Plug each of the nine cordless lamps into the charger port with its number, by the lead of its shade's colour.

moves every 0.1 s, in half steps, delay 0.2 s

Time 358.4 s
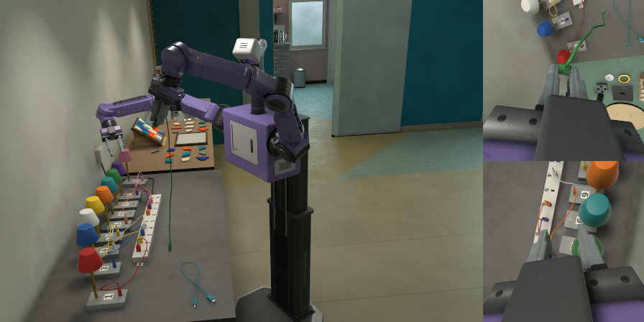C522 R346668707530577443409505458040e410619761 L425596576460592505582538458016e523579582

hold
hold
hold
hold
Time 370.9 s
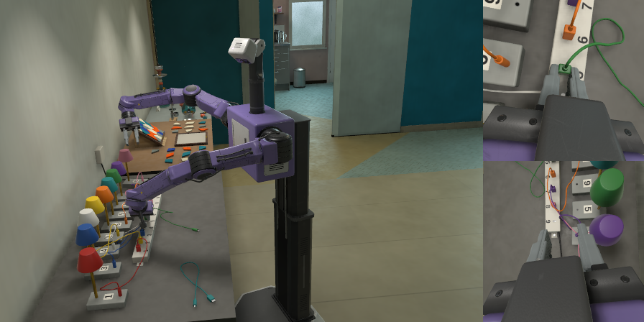C522 R355667742518577438403505478040e429619782 L381728662494575565600500508016e455646606

L500534500
L500532500
hold
hold
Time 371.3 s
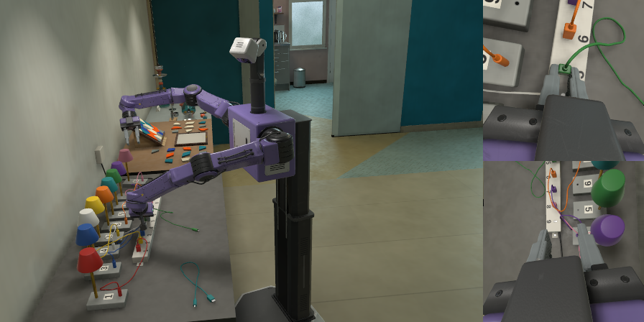C522 R356667742518577438403505478040e429619782 L381729662494574567600501508016e455649607

hold
hold
L500514500
L500506500496500499524
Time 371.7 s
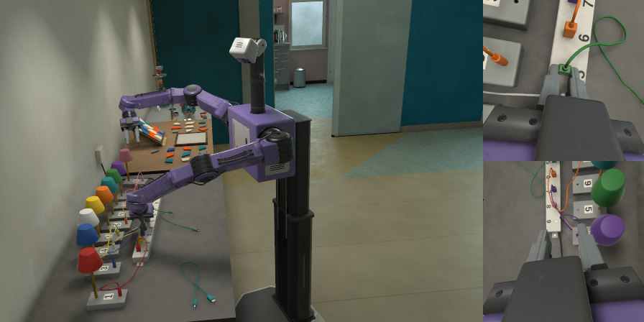C522 R356667742518577438403505478040e429619782 L381730662494574567600500508016e455649607

L500504500
hold
hold
L500496500
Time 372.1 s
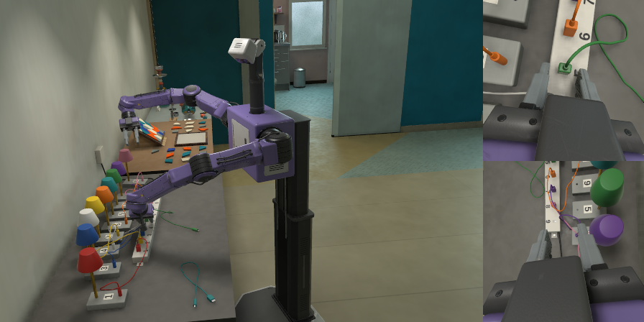C522 R355668742518577438403505478040e429619782 L381730662495575566600500508040e455648607

R506502494502506495500 L501480485
R514504485507512489500 L503460465
R524508471512520481500 L506432439500498500500
R533508461519524474500 L513412421
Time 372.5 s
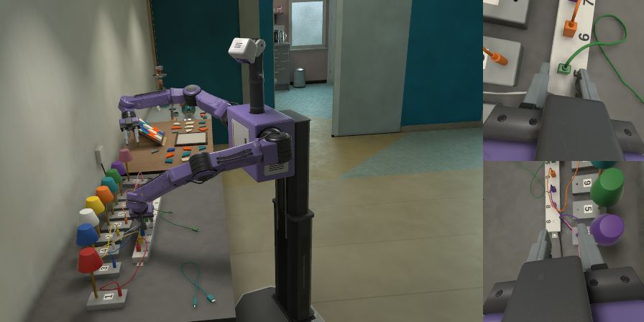C522 R356668742518577439402508481040e429619783 L381728661494576565600500508040e455645605

R539512455521528469500 L517398409498496501500
R542514451521530469500 L522394404496496501500
R546518448521532469500 L529396401494494500500
R549520447521532469500 L537402400494490500500
